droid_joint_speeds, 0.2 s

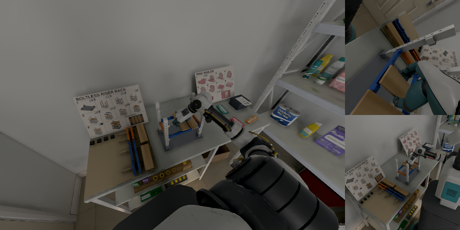R joints 5 50 112 74 -79 -69, 435 -352 155, 32 -15 -93, 16 98 -10, 45, tips 15 17 124, 23 77 125, 6 76 125, -10 43 56, -22 42 50. Torso joints 457. Base. Camera 59 -49 712, 60 -37 -71, -53 -85 0

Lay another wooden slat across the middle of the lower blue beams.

[0.01, -0.02, -0.01, -0.01, -0.01, -0.01, 0.69, 0.000, 0.000, 0.000, 0.000, 0.000, 0.000, 0.000, 0.000, 0.000, 0.000, 0.000, 0.000, 0.000, 0.000, 0.000, 0.000, 0.000, 0.000, 0.00]
